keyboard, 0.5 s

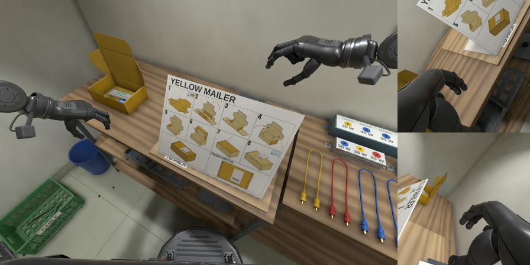R 230 264 423, -37 87 34, -69 -50 53, 56, tips 15 11 125, 24 83 125, 6 83 125, -10 40 66, -21 39 59. L -355 434 351, -6 99 9, -83 0 -55, 66, tips 15 -6 124, 24 -87 125, 7 -87 126, -10 -40 66, -22 -39 59. Base. Head 2 50. Camera 1403, 0 79 62, 100 0 0

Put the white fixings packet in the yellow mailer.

R> d15 f63 w5 q19 l9 z32 thumb 0 -10 -1 index 0 10 0 middle 0 9 0
